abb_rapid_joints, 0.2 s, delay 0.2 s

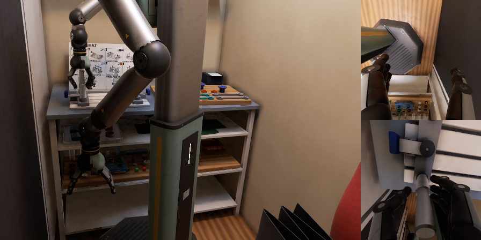R joints 90 14 -127 91 -53 -1 -75, 493 -84 916, 1 0 -100, -46 -89 0, 40, tips 0 -29 144, 23 28 147, 0 28 146, -23 27 146. L joints -49 1 0 97 0 -48 -131, 75 251 671, 0 2 -100, 66 75 2, 126, tips 0 76 145, 23 -74 147, 0 -74 147, -23 -74 147. Torso joints 903. Base. Camera -645 889 1301, 47 -81 -35, -85 -52 6
T_ROB_R: MoveAbsJ [89.9,13.8,-127.3,91.2,-52.9,-1.3,-75.4], vmax, fine, tool0;
T_ROB_R: g_MoveTo 39.7;
T_ROB_R: Set_thumb [0.0,-29.4,144.5];
T_ROB_R: Set_index [23.0,28.0,146.7];
T_ROB_R: Set_middle [0.0,28.0,146.5];
T_ROB_R: Set_ring [-23.0,27.4,146.2];
T_ROB_L: MoveAbsJ [-49.0,1.4,0.3,97.0,0.2,-48.1,-130.9], vmax, fine, tool0;
T_ROB_L: g_MoveTo 126.1;
T_ROB_L: Set_thumb [0.0,75.7,144.9];
T_ROB_L: Set_index [23.0,-74.1,146.5];
T_ROB_L: Set_middle [0.0,-74.1,146.5];
T_ROB_L: Set_ring [-23.0,-74.1,146.5];
Set_torso [903.0];
Set_base [0.0,0.0,0.0];

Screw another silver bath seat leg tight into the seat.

T_ROB_R: MoveAbsJ [90.1,13.8,-127.2,91.9,-53.1,-1.6,-128.6], vmax, fine, tool0;
T_ROB_R: g_MoveTo 40.0;
T_ROB_R: Set_thumb [0.0,-28.8,144.4];
T_ROB_R: Set_index [23.0,27.8,146.2];
T_ROB_R: Set_middle [0.0,27.9,146.5];
T_ROB_R: Set_ring [-23.0,27.0,145.7];
T_ROB_L: MoveAbsJ [-49.1,1.4,0.3,97.2,0.2,-48.2,-130.9], vmax, fine, tool0;
